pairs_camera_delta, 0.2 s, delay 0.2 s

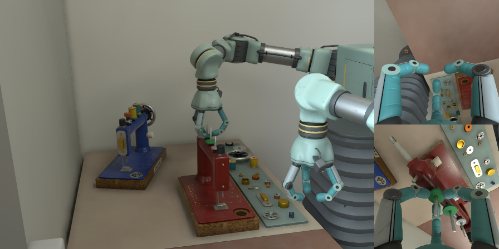R 63 37 1281, 3 96 28, 54 22 -81, 28, tips 0 -23 133, 19 11 132, -19 10 132. L 274 165 930, 3 96 29, -91 14 -38, 33, tips 0 24 133, 21 -12 132, -21 -12 132. Base. Camera 600, -3 -96 -29

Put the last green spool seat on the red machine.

R: position x=+0 y=-2 z=+0 grip=+2 thumb thumb_x=+0 thumb_y=-1 thumb_z=+0 index index_x=+1 index_y=+0 index_z=+0 middle middle_x=-1 middle_y=+1 middle_z=+0 | L: position x=+0 y=+0 z=+0 rotation rx=-0.1 ry=+0.0 rz=+0.0 grip=+1 thumb thumb_x=+0 thumb_y=+0 thumb_z=+0 index index_x=+0 index_y=+0 index_z=+0 middle middle_x=+0 middle_y=+0 middle_z=+0 | base forward=+0 left=+0 turn_left=+0.0
